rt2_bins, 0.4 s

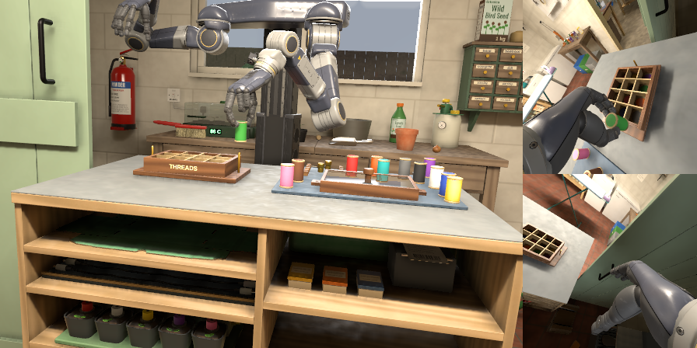R 405 -311 1279, 0 0 -100, 100 0 0, 96, tips 15 -12 123, 21 106 124, 4 106 125, -13 107 122, -28 104 102. L 541 120 1041, 0 1 -100, -84 54 1, 25, tips 15 -26 124, 24 -66 125, 7 -66 125, -10 -43 56, -22 -42 50. Base. Camera 1576 576 1115, -92 -35 -18, -36 93 5

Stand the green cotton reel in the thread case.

0 128 128 128 128 128 128 0 128 128 128 128 128 128 128 128 128 128 128 128 128 128 128 142 53 121 127 128 122 227 128 128 128 128 128 128 128 128 128 128 128 128 128 128 128 128 128 128
